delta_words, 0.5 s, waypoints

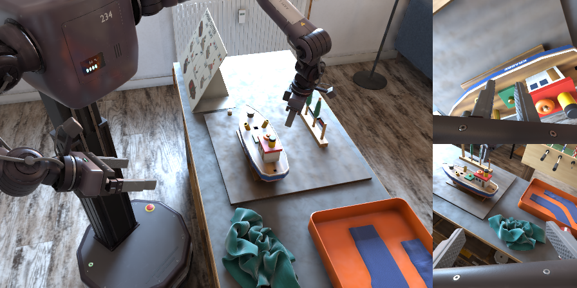R -171 543 479, 74 52 44, 63 -28 -72, 110. L 234 752 891, -13 99 5, -37 0 -93, 26. Base. Camera 945, -1 69 72, 100 1 0

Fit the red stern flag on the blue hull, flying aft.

R right 0 L right 53 down 14 away 36 ccw 34 tipright 2 B500500500
